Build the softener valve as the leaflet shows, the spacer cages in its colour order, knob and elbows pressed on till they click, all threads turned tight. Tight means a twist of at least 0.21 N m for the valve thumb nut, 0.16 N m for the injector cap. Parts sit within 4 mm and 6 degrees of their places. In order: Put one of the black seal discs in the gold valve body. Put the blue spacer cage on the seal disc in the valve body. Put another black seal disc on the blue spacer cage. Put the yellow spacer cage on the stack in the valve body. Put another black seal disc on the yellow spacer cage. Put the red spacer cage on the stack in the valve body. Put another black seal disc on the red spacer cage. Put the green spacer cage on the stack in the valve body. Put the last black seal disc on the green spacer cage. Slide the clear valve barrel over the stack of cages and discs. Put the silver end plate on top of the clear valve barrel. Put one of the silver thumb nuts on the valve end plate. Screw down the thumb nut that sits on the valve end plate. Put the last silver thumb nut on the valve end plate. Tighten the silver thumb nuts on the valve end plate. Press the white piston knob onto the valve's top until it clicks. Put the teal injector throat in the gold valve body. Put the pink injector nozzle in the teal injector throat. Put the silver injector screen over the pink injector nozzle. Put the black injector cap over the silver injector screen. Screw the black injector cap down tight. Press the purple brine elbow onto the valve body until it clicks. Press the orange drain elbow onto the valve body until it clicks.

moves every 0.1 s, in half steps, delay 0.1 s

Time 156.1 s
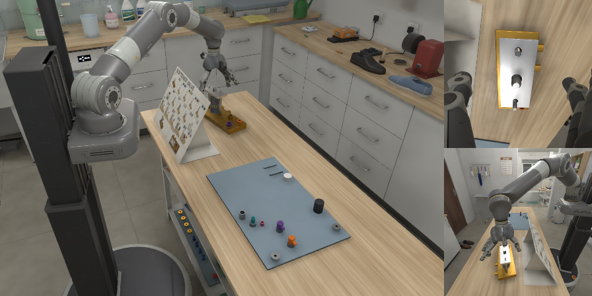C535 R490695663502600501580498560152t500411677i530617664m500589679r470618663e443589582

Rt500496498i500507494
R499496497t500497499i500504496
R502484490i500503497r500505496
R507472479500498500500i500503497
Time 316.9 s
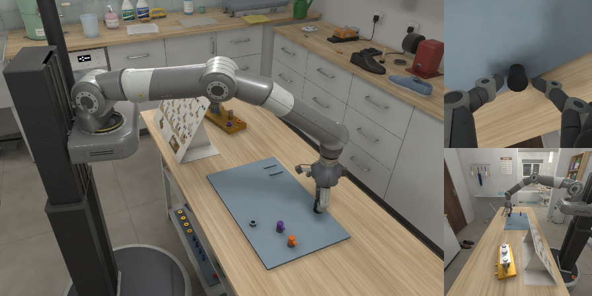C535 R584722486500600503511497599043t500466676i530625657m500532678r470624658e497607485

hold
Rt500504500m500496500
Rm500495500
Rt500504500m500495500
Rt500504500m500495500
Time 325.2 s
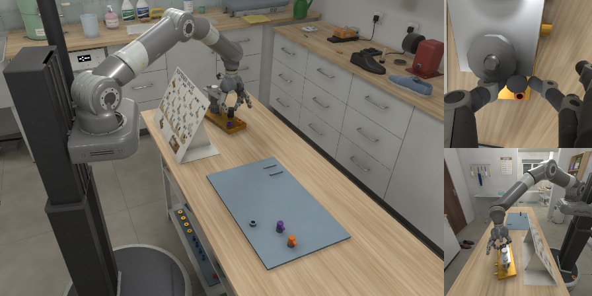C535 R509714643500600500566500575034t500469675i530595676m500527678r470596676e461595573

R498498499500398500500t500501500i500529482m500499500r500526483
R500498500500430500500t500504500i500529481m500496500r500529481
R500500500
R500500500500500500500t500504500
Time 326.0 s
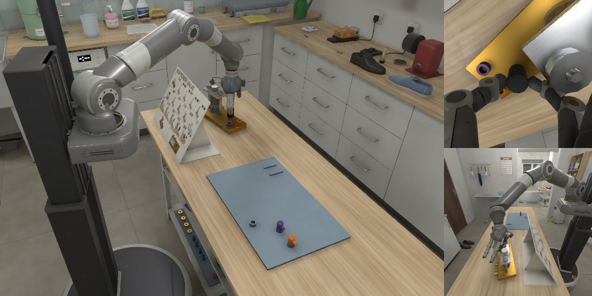C535 R509714643500600500514500599029t500471676i530622660m500524678r470622660e464595571

R500500500500574500500t500510497i500492506m500486495r500491507
R500500500500594500500i500492506m500486496r500492506
R500500500500600500500i500492505r500492505
R500500500500600500500i500492505m500487496r500492505
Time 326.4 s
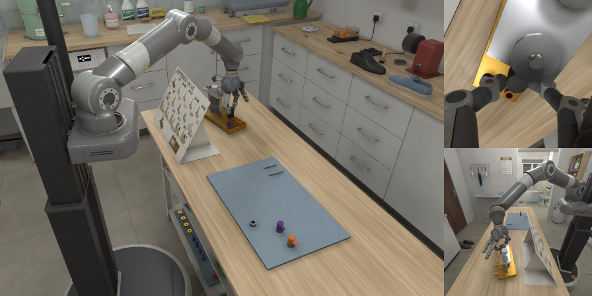C535 R510714643500600500572500569027t500472675i530611668m500523677r470611668e460595574

R498500499500598500500t500509498i500493504m500488496
R500500500500568500500t500504499i500500501m500495498r500501500
R500500500500524500500t500499500i500505497m500501500r500505497
R500500500500470500500t500498500m500502500
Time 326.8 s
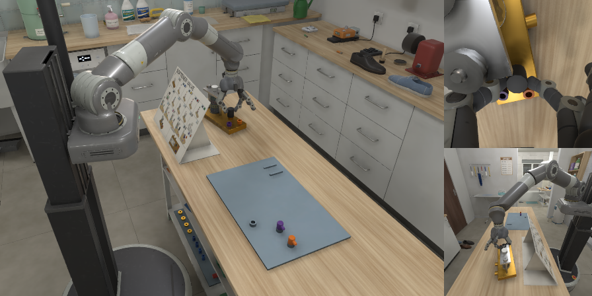C535 R510714643500600500596500527028t500472676i530608670m500523678r470608670e457594576

R499500502500422500500t500497500m500503500
R500500500500400500500t500497500
R501498498500396500500
R501498498500396500500t500499500i500504497m500503500r500504497
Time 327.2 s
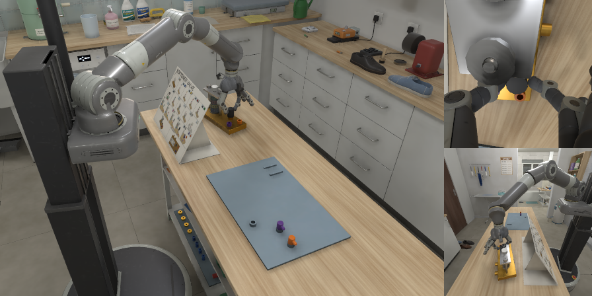C535 R509714643500600500566500576034t500468676i530611667m500526678r470611668e461595573

R500500500500398500500t500501500i500513489m500499500r500514489
R501500498500432500500t500505500i500513490m500497500
hold
R500500500500500500500
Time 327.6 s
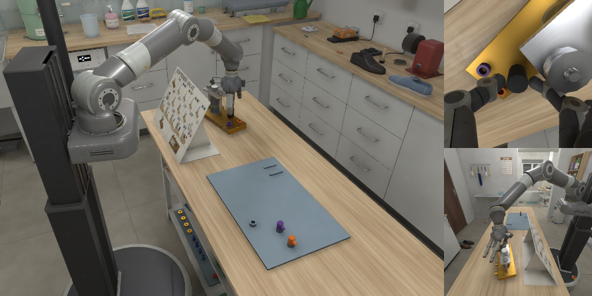C535 R510714643500600500510500599033t500470676i530624658m500526678r470623659e464595571

R499500502500506500500t500501500
R497500501500506500500t500504499i500497502m500492498r500498502
R497500501500506500500t500507498i500493506m500487496r500494505
R500500500500534500500t500509497i500492506m500486495r500490508
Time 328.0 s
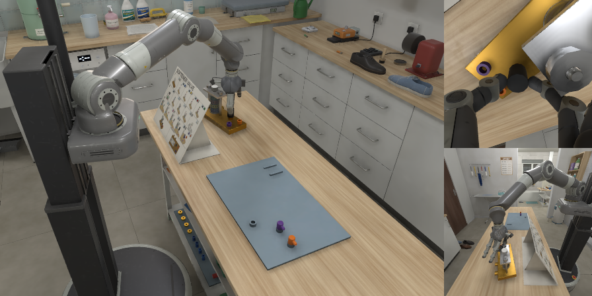C535 R509714643500600500514500599030t500471676i530623658m500524678r470624658e464595571

R500500500500574500500t500510497i500492506m500486496
R500500500500596500500i500492506r500492506
R500498500500600500500i500492505r500492505
R500500500500600500500t500510497i500492505r500492505
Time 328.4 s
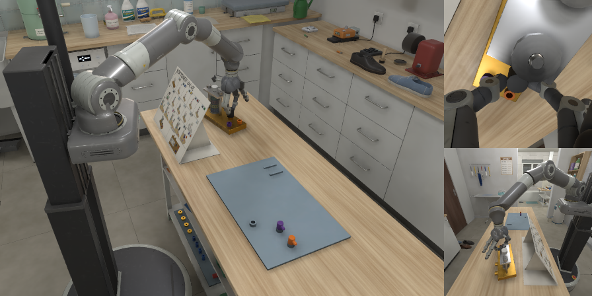C535 R510714643500600500565500576028t500472676i530614666m500523678r470613666e460595574

R500500500500598500500t500509497i500493504m500488496r500493504
R500500500500568500500t500504499i500500501m500495499r500501500
R500500500500522500500t500499500i500505497m500501500r500505497
R499498502500468500500t500498500m500502500
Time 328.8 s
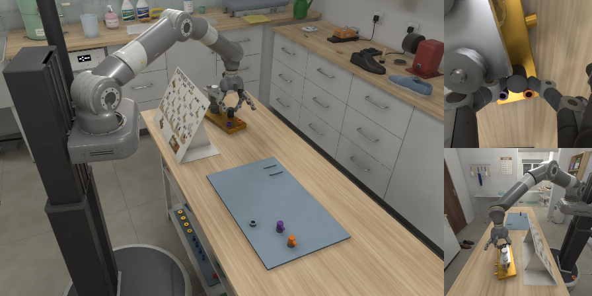C535 R510714643500600500596500527028t500471676i530609669m500523678r470608670e457594576

R499500502500424500500t500497500m500503500
R500500500500402500500t500497500m500503500
R501500498500396500500
R501498498500396500500t500499500i500505496m500503500r500505496
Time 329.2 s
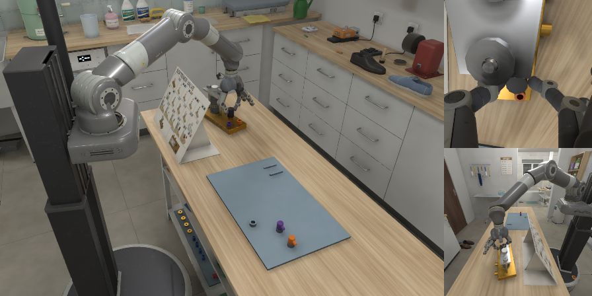C535 R509714643500600500557500582036t500468676i530612666m500527678r470612667e461595573

R501500498500398500500t500502500i500512491m500498500r500513490
R501500498500430500500t500505500m500496500
hold
Rt500505500i500502498m500499500
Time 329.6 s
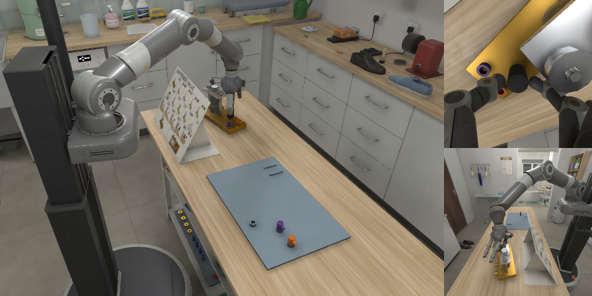C535 R510714643500600500510500600032t500471676i530624657m500526678r470624658e464595571

Rt500501500m500496499
Rt500504498i500497503m500491497r500497502
R499500502t500505498i500493506m500489496r500492507
R497500501500502500500i500491507r500490508
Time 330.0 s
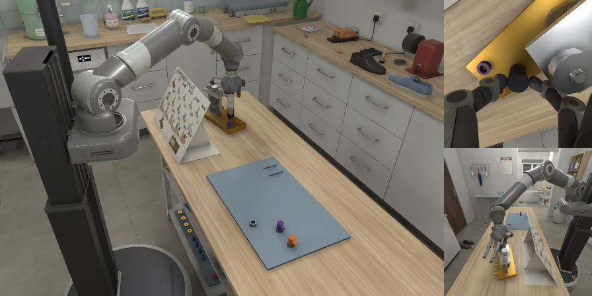C535 R510714643500600500511500599029t500472676i530621661m500524678r470619662e464595571

R498498499500532500500t500507498i500491507m500489497r500492506
R498498499500576500500t500508498i500492506m500488497r500494505
R500498500500600500500t500509497i500492505m500487496r500494504
R500498500500604500500i500494504m500486495
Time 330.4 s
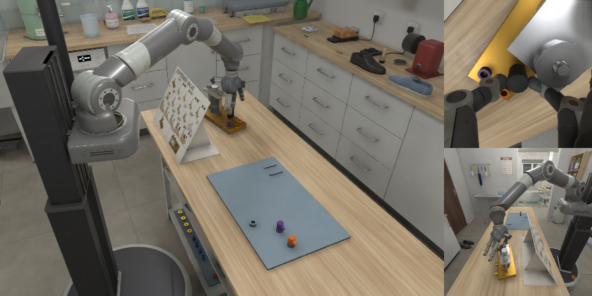C535 R510714643500600500547500588029t500472675i530612668m500524678r470612668e461595573

R500500500500604500500t500510497r500498502
R499498502500602500500t500509498i500496502m500487496r500503498
R499498502502570501500t500504499i500499501m500495499r500502498
R499498502502524501500t500499500i500501499m500501500r500501500
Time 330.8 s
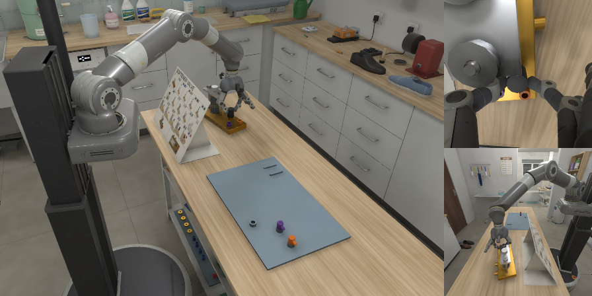C535 R509714643500600500595500532028t500472676i530605672m500524677r470607671e457595576

R499498502500470500500t500498500m500502500r500498502
R501498503500422500500t500497500i500501499m500503500r500496503
R500500500500400500500t500497500i500501499r500498502
R501500498501396498500i500501499m500502500r500501500
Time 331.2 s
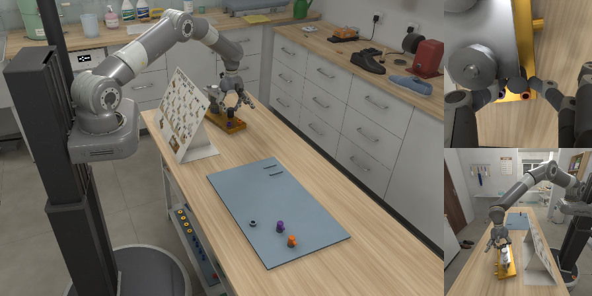C535 R509714644500600500579500561034t500469676i530603674m500526678r470605672e460595574

R501500498501396498500t500499500i500502499m500502500r500506496
R501498498500398500500t500502500i500522484m500499500r500518486
R501500498499432502500t500505500i500525481m500496500r500519485
hold
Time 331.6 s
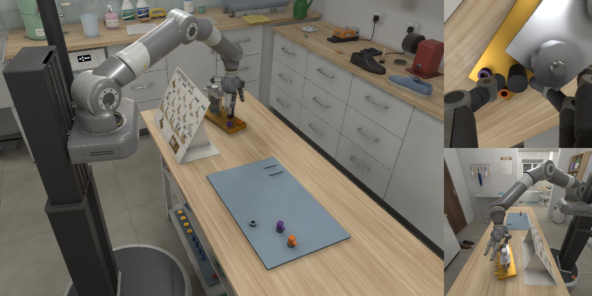C535 R509714643500600500515500599036t500469676i530610669m500528678r470615665e464595571

R500500500500500500500t500505500
R498500499500506500500t500501499i500506494m500496499r500501499
R498500499500506500500t500505498i500502498m500491497r500494505
R500500500500506500500t500508497i500498502m500485495r500493506
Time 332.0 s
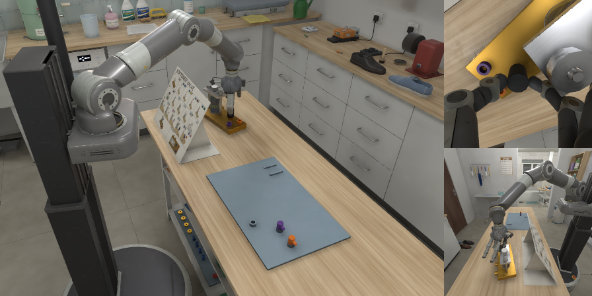C535 R509714643500600500513500599031t500472676i530619662m500526678r470624657e464595571

R499500502500534500500i500495504m500486495r500492506
R500498500500574500500t500509498i500494504m500486496r500492506
R500498500500596500500i500494504r500492506
R500500500500600500500i500495504r500492505
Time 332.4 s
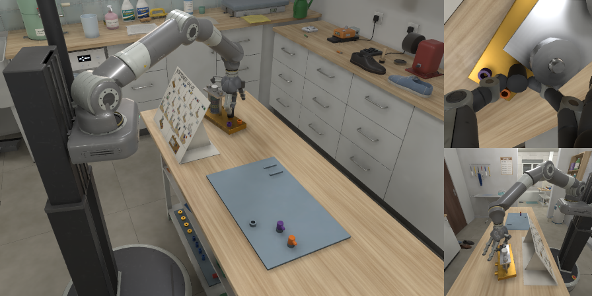C535 R510714643500600500549500587028t500472675i530612667m500524677r470615665e461595573

R500498500500600500500i500493504r500492505
R498500499500598500500t500509497m500488496r500493504
R499500502500566500500t500504499i500499500m500495499r500500501
Rt500499500i500505497m500501500r500505497
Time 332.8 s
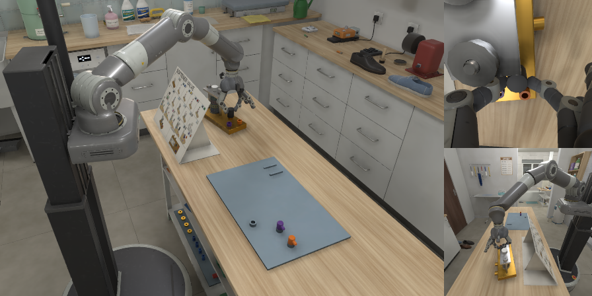C535 R509714643500600500595500532028t500472676i530604672m500524678r470606671e457595576

R499498502500470500500t500498500m500502500
R499498502500422500500t500497500m500503500
R500500500500400500500t500497500m500503500
R501500498500396500500
